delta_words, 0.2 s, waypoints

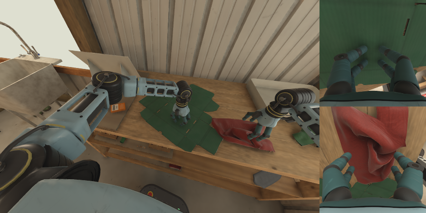R 462 474 279, 1 100 5, -24 5 -97, 92, tips 19 -54 131, 19 54 131, -19 54 131, -19 -54 131. L 120 528 364, 7 100 -6, 75 -9 -65, 24, tips 19 20 131, 19 -20 131, -19 -20 131, -19 20 131. Base. Head 22 48. Camera 1397, 0 74 67, 100 0 0

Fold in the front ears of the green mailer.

R right 14 down 48 near 8 tipaway 0 close 9t500505501i500493501m500493501r500507501 L down 8 tipnear 1 tipright 1 open 5i500494501m500495502r500501500 B500500500 E499500
